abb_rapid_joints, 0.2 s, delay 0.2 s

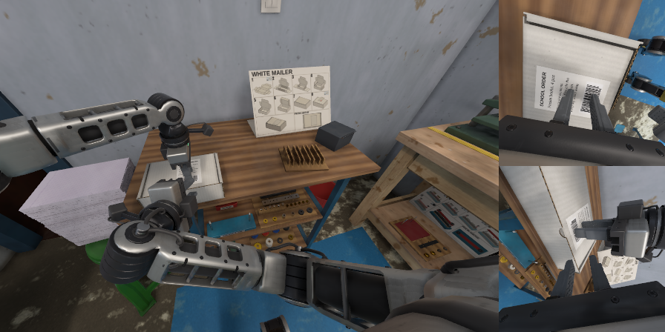R joints 28 -13 -66 101 -46 -108 -35, 429 53 959, 86 -27 -44, 45 -1 89, 26. L joints 90 17 -96 72 90 -83 -36, 529 66 924, 3 0 -100, -100 1 -3, 28. Torso joints 409. Base. Head -15 42. Camera 120 -21 1289, 72 -19 -67, -26 -97 0
T_ROB_R: MoveAbsJ [27.8,-12.9,-65.7,101.1,-45.8,-107.6,-35.1], vmax, fine, tool0;
T_ROB_R: g_MoveTo 26.3;
T_ROB_L: MoveAbsJ [89.7,16.8,-95.6,71.6,89.9,-83.3,-35.5], vmax, fine, tool0;
T_ROB_L: g_MoveTo 28.0;
Set_torso [408.8];
Set_base [0.0,0.0,0.0];
Set_head [-14.9,42.0];

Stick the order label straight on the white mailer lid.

T_ROB_R: MoveAbsJ [26.0,-8.6,-66.0,109.0,-46.3,-109.8,-37.5], vmax, fine, tool0;
T_ROB_R: g_MoveTo 44.3;
T_ROB_L: MoveAbsJ [89.5,16.7,-95.4,71.3,89.9,-83.6,-35.8], vmax, fine, tool0;
Set_base [-0.1,0.0,0.0];
